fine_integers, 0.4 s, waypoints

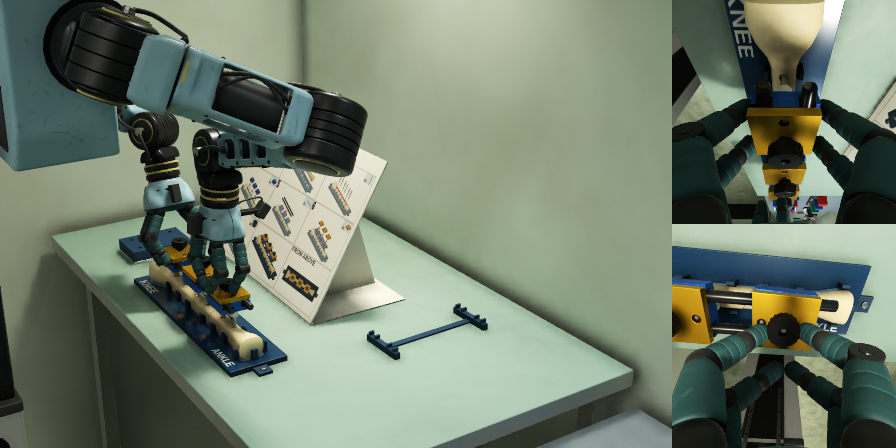R 281 -23 110, -9 -1 -100, 10 -99 0, 21, tips 18 -18 131, 19 18 131, -19 8 128, -19 -8 128. L 298 170 85, 1 -34 -94, 100 1 1, 47, tips 19 32 131, 19 -31 131, -19 -31 131, -19 32 131. Base. Camera -315 -1367 795, 48 79 -37, 85 -52 0
28139,-2293,10986,31289,1591,-1347,2055,1822,-1840,13094,1857,1835,13121,-1857,801,12760,-1857,-789,12770,29784,16964,8534,20234,20378,-3483,4686,1852,3243,13091,1857,-3062,13087,-1857,-3115,13080,-1857,3177,13065,0,0,0

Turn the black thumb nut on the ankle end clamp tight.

28110,-2093,10939,31369,-576,-1348,608,1819,-1546,12994,1857,1326,12913,-1857,1428,12950,-1857,-1388,12967,29786,17008,8537,20302,20280,-3553,3048,1850,2233,12887,1857,-1471,12651,-1857,-1442,12745,-1857,1521,12646,33,1,-1
